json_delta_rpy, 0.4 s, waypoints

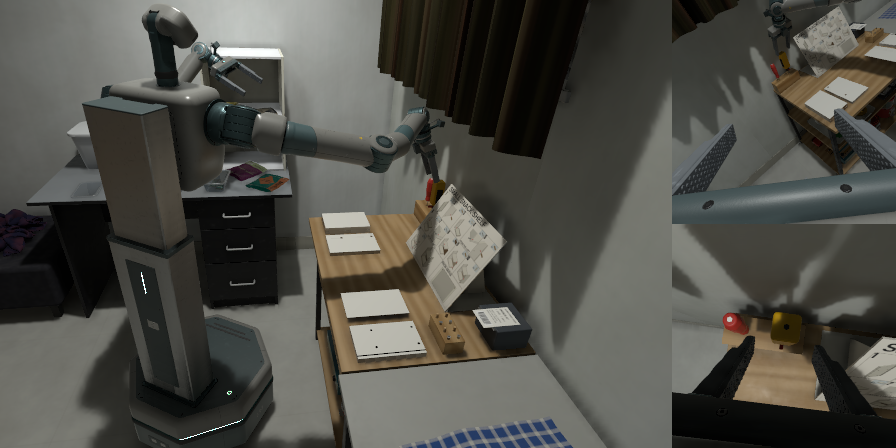R 682 -726 253, 20 -32 -93, -85 -52 0, 75. L 654 99 516, 8 -88 -46, -98 1 -21, 128. Base. Camera -941 -938 909, 81 31 -50, 38 -92 4

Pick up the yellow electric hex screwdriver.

{"right": {"position": {"x": 22.5, "y": -36.8, "z": -100.2}, "rotation": {"roll": 0.0, "pitch": 0.1, "yaw": 0.5}}, "left": {"position": {"x": 0.1, "y": 0.0, "z": -0.1}, "rotation": {"roll": -0.1, "pitch": -0.1, "yaw": 0.0}}, "base": {"forward": 0.0, "left": 0.1, "turn_left": 0.0}}
